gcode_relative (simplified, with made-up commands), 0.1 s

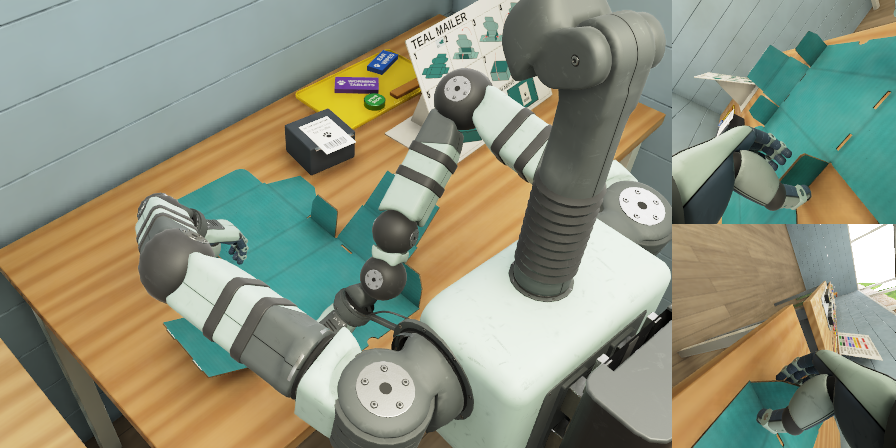R 346 94 42, 33 1 -94, -5 100 0, 38, tips 13 12 105, 18 62 105, 4 62 105, -11 63 102. L 596 107 67, 0 0 -100, -3 100 0, 38, tips 12 -12 105, 17 -62 105, 4 -62 105, -10 -63 102. Base. Camera -196 485 1010, 56 -44 -70, -62 -78 0

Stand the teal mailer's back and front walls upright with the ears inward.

T1 G91 G1 X0.5 Y0.0 Z-2.5 A0.0 B0.0 C0.0 S33.6
T1 M100 (thumb) 0.0 -2.7 0.5
T1 M100 (index) 0.0 3.0 0.5
T1 M100 (middle) 0.0 1.0 0.5
T2 G91 G1 X0.1 Y0.1 Z-1.3 A0.0 B0.0 C0.0 S27.9
T2 M100 (thumb) 0.0 1.8 -0.5
